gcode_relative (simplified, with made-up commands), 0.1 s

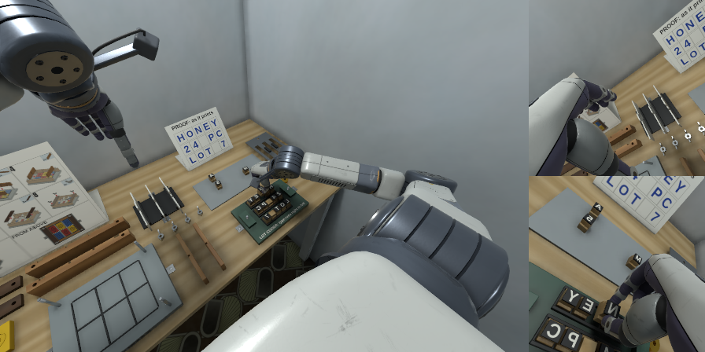R 470 -344 924, 0 0 -100, 100 -3 0, 6, tips 15 31 124, 16 59 125, 7 45 63, -10 43 56, -22 42 51. L 519 -47 1245, 0 0 -100, -100 0 0, 96, tips 15 12 123, 21 -106 124, 4 -106 125, -13 -107 122, -28 -104 102. Camera 110 -52 1490, 51 -44 -74, -65 -76 0

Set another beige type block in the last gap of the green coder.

T1 G91 G1 X0.1 Y0.1 Z-3.1 A0.0 B0.0 C0.0 S0.0
